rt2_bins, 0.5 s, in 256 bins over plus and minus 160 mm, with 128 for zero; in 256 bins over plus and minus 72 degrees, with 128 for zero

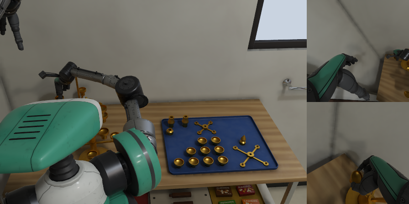R 744 -166 151, 3 20 -98, 99 -14 0, 23, tips 15 21 124, 14 72 125, 7 45 63, -10 43 56, -22 41 51. L 478 -4 586, 11 3 -99, -95 -28 -12, 96, tips 15 12 123, 21 -106 124, 4 -106 125, -13 -107 122, -28 -104 102. Base. Camera -484 89 967, 68 -44 -58, -54 -84 1

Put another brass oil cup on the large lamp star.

0 128 128 115 128 128 128 232 128 117 130 126 139 131 128 128 128 128 128 128 128 128 128 128 128 128 128 128 128 0 128 128 128 128 128 128 128 128 128 128 128 128 128 128 128 128 128 128
